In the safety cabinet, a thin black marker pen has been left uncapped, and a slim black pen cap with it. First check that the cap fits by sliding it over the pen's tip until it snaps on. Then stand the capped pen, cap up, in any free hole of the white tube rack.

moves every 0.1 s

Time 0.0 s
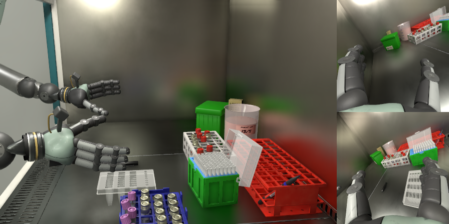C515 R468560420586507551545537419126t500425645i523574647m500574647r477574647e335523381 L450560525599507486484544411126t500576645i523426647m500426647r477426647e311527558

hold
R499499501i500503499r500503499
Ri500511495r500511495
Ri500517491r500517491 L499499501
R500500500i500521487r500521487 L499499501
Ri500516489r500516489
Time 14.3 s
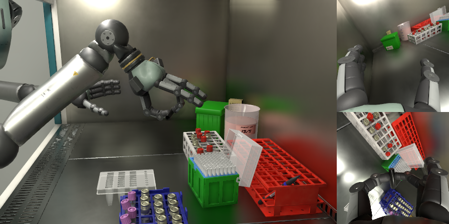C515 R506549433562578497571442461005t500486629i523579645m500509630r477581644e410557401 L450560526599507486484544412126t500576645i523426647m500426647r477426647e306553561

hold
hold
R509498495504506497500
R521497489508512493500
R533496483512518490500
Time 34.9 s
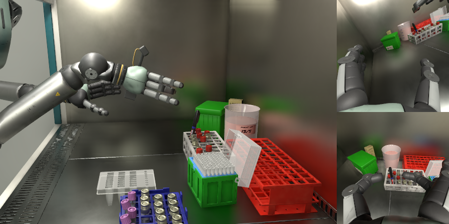C515 R506542473594532514518491402040t500470629i523602629m500528631r477599632e381569438 L450560526599507486484544411126t500576645i523426647m500426647r477426647e307553561

hold
hold
R499499499
hold
hold
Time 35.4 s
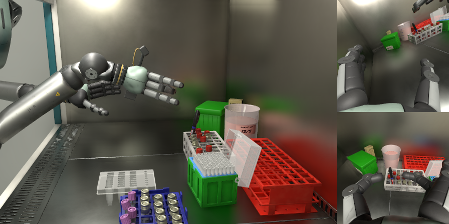C515 R506542473594532514518491402040t500470629i523602629m500528631r477599632e381569438 L450560526599507486484544412126t500576645i523426647m500426647r477426647e307553561

hold
hold
hold
hold
hold
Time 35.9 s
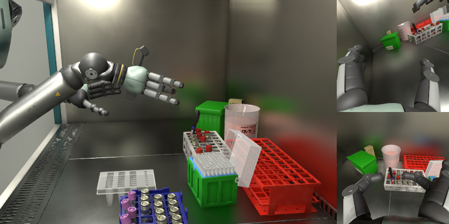C515 R506542473594532514518491402040t500470629i523602629m500528631r477599632e381569438 L450560526599507486484544412126t500576645i523426647m500426647r477426647e307553561

done
